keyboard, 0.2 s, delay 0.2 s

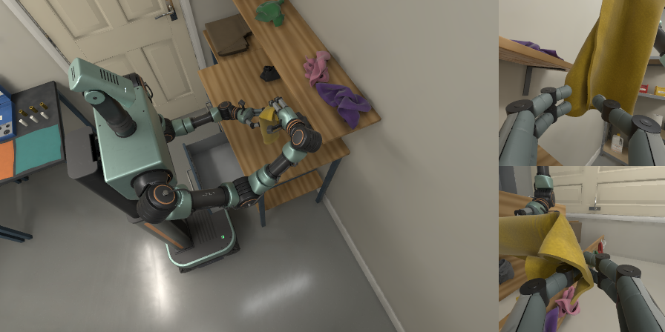R 40 838 651, -36 37 85, -24 -92 30, 0, tips 0 -8 146, 12 8 148, -12 9 147. L 8 1055 741, 82 -30 -49, -54 -11 -83, 26, tips 0 22 145, 12 -21 147, -12 -21 147. Base. Camera 2148, -6 90 44, 100 6 0

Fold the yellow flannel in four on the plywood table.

L> d4 r1 s8
